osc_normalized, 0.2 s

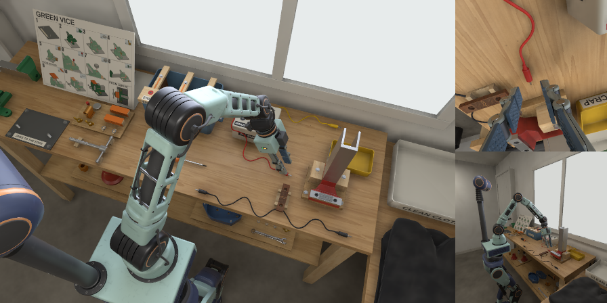R 454 -290 65, -5 -43 -90, 99 -11 0, 34. Base. Camera -104 -283 1091, 46 16 -87, 31 -95 -1

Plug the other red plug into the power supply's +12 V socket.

[-0.003, 0.003, -0.038, 0.000, 0.000, 0.000, 0.51, 0.000, 0.000, 0.000]
